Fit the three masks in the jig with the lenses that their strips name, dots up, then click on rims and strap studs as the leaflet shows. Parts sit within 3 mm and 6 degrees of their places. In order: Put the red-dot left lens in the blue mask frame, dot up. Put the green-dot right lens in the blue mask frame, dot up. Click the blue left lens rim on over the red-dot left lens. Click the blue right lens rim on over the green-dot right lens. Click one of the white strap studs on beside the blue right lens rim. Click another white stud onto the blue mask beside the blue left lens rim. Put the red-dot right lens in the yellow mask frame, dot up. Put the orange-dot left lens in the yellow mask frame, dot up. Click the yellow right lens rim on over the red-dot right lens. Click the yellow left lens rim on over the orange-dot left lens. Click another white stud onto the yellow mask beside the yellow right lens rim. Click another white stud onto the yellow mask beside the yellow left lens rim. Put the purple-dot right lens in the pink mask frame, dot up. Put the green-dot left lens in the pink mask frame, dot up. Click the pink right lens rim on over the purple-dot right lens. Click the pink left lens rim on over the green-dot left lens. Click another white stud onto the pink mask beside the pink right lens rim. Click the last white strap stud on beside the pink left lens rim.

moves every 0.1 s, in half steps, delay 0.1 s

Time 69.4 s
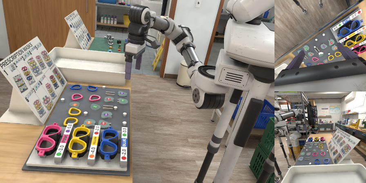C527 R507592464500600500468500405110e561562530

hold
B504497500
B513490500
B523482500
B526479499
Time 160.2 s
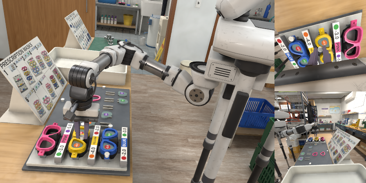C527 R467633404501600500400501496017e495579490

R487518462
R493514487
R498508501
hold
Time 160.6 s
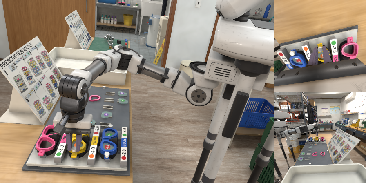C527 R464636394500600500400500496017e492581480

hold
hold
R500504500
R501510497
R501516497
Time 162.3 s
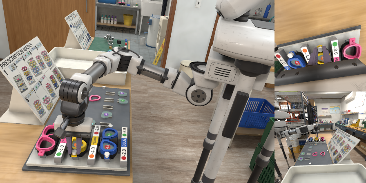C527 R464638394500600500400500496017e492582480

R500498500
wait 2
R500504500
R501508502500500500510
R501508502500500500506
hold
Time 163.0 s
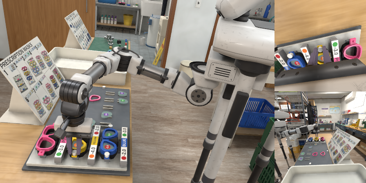C527 R464639394500600500400500496017e492583480

R500502500
R500498500
R501484502
R503468509
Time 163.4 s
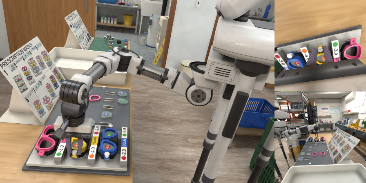C527 R464639395500600500400500496023e492583481

R510464541
R519470578500502500516
R525482608500504500500e536496604
R527492620499504498533e545502611
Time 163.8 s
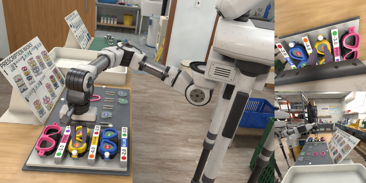C527 R467633405500600500400500497023e494579488

R529500625499506498500e554508612
R529502625
R530502627502506499500
R529502625502506499500
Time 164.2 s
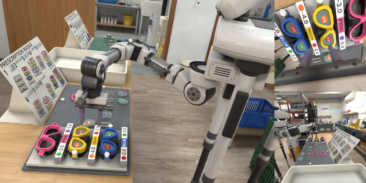C527 R472633430500600499400500500056e505580511

R531512625501506497500
R530522623499506498500
R527536620
R526546612502502499500
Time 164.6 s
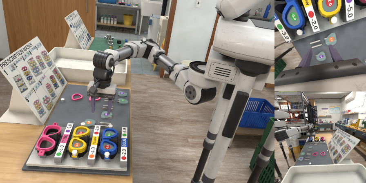C527 R478636455500600499400500504056e522583531

R520550588502502499500
R515546561
R506534530
R501520510
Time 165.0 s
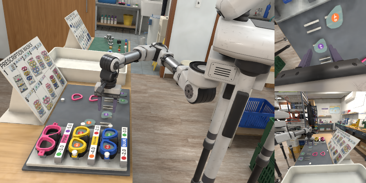C527 R482645471500600499400500505056e537589542

hold
hold
R500500500
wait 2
R500510500
R500518500
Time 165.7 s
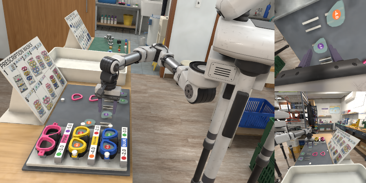C527 R482647472500600500400500505056e538591542

R500518500
R500512500500500500488
hold
hold
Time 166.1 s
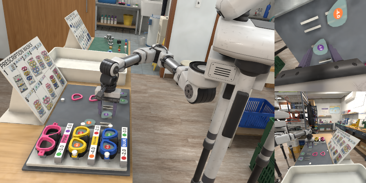C527 R482650472500600500400501505056e538592543

hold
hold
hold
R500496500
R497478497500500500495
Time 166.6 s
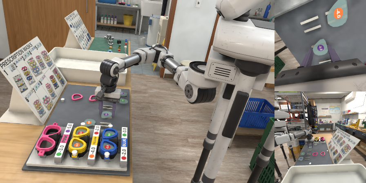C527 R482650472500600500400500505048e538592543

R488456489
R466446463
R443448439
R426454420e404478432
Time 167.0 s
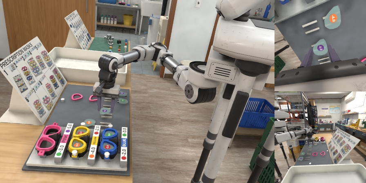C527 R479643469500600499400500505048e535588540

R419460414
R417468413
R416476411
R413486410
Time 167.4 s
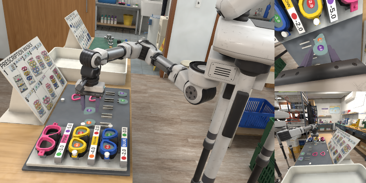C527 R463634452501600500400501505048e516584525

R413496410500500500500
R414502411
R419506414
R436518431
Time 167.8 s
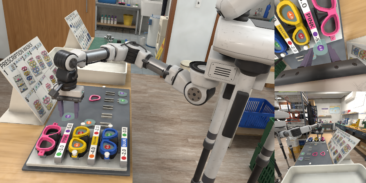C527 R444632432502600500400502505048e498583499

R454528453
R476528479
R491518493
R498508501
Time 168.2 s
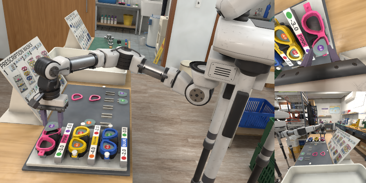C527 R436636423501600500400501505048e494585491

hold
R501502502
hold
hold
hold
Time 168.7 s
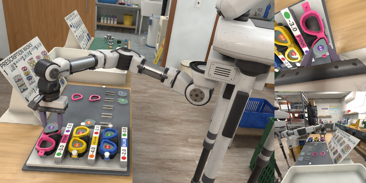C527 R436637423501600500400501505048e494586492

R500506500
R499512498
R499512498
R500508500500500500510
R500502500501500502506
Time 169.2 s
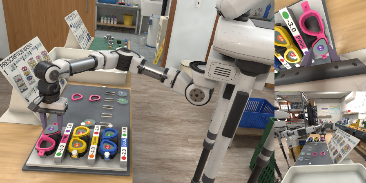C527 R436639423501600500400501505048e494586491

hold
R500500500500500500500
hold
hold
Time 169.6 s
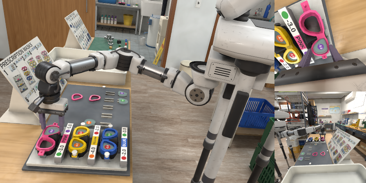C527 R436639423500600500400500505058e494586492

R500496500
R503482503
R510466509
R531462540
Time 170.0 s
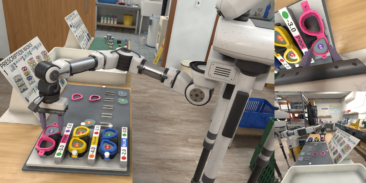C527 R436637423500600500400500505054e494585492

R555470574500498500500
R573484600498494501500
R582496607498492501500
R585504610500492500500e580510614
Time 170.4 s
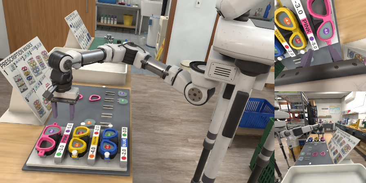C527 R446632436500600500400500503054e501582506

R588510611501490497500
R586514612501490497500
R585518610499490498500
R585520610500490500500
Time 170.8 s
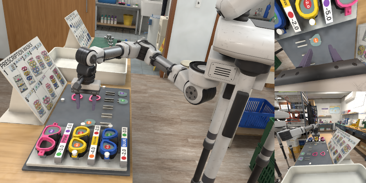C527 R465635461500600500400500496054e524585533

R585520610500490500500
R586518612501490497500
R586520612501490497500
R585522610499492498500
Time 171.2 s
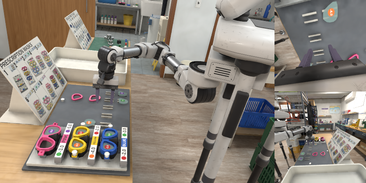C527 R480638480499600500400499490054e543589544

R583522604499494498500
R568526586
R550530563e582528510
R525528534e542526504
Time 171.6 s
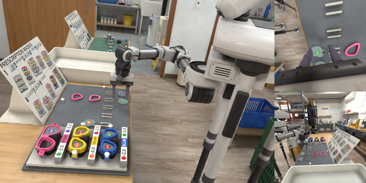C527 R497643502500600499401500486054e574596552

R509518514
hold
hold
hold
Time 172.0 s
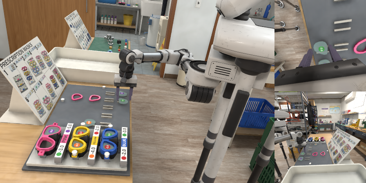C527 R499646505500600499401500486054e576598552

R500510500
R500518500
R500518500
R500512500500500500490
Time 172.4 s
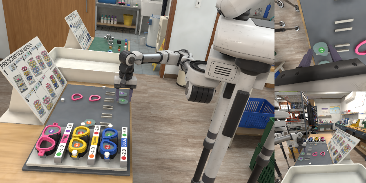C527 R499649505500600499401500486054e575598552

hold
hold
hold
hold
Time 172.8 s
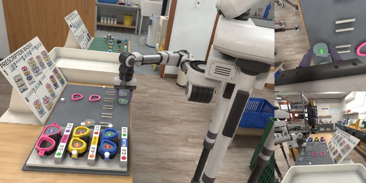C527 R499650505500600499401500486050e576599552

hold
R499496498
R495476493500500500495
R487454481
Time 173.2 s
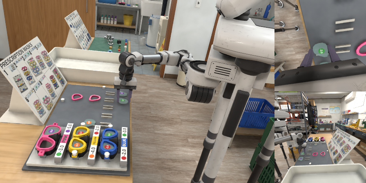C527 R499648504500600499401500486048e575598552

R464450447
R444460412
R431472388
R428478383
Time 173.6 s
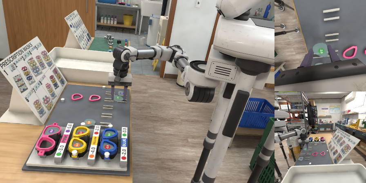C527 R491640492501600500401501486048e563593551

R427480381
R429480381
R429480381
R428480383
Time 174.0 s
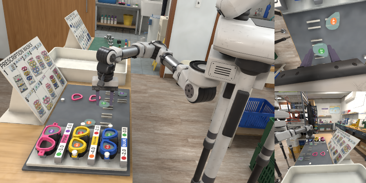C527 R477636468501600500401501486048e535587541

R428482383
R428486383
R427492381
R427496381
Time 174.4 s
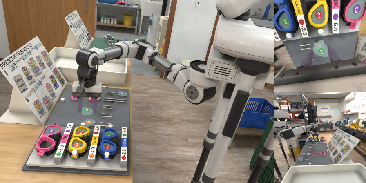C527 R462633445501600500401501486048e513583522

R427500381
R428502383e435508381
R428502383
R429506389
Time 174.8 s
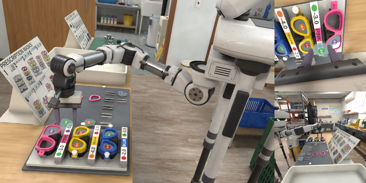C527 R446632417501600500401501486048e495583492

R443516410
R459530438
R477528470
R489518493500502500500
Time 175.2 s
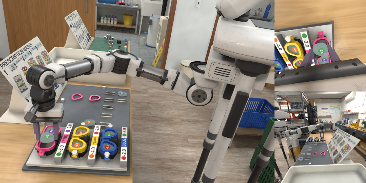C527 R437636403500600500401500486048e490585477

R496508501
R501504502500500500500
hold
hold
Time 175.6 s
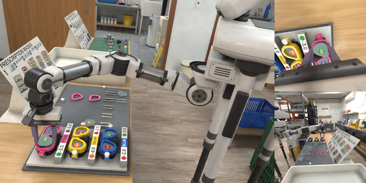C527 R437637403500600500401500486048e490586476

hold
R498506501
R500512500498498501500
R500512500
R500508500500500500510
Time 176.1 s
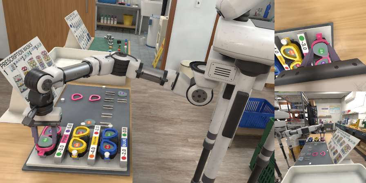C527 R437639403500600499401500486048e490587476

R500504500500500500506
hold
hold
R500498500
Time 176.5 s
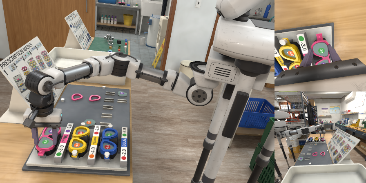C527 R437640403500600499401500485057e490587476

R501482502
R503468509
R511462543
R517470579500502500505
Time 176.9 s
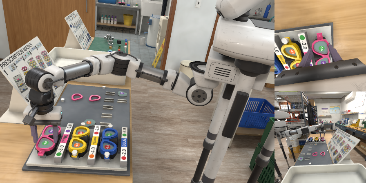C527 R437636404500600499401500485054e490586477

R524480610500506500500
R528492622500506500510
R530500627502508499500
R530500627499510498500
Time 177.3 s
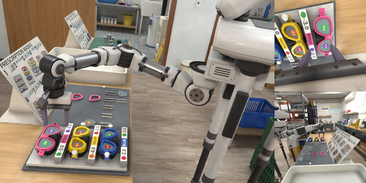C527 R441632423499600499401499488064e496583495

R532502627499512498500
R532508627500512500500
R529514625502510499500
R529518625501510497500
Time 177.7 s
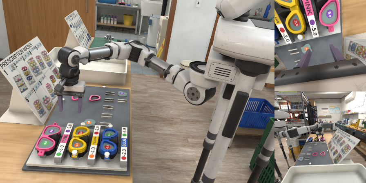C527 R448633449499600499400499496064e508583516

R529520625501512497500e573520576
R531520625500512500500
R531520625500510500500
R529520625500508500500
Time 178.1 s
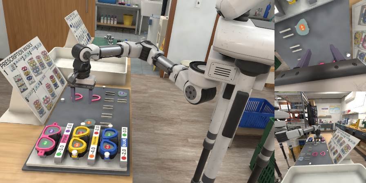C527 R453637474500600499400500503064e523586532

R529520625501506497500
R529522619501506497500
R525528595
R517532568
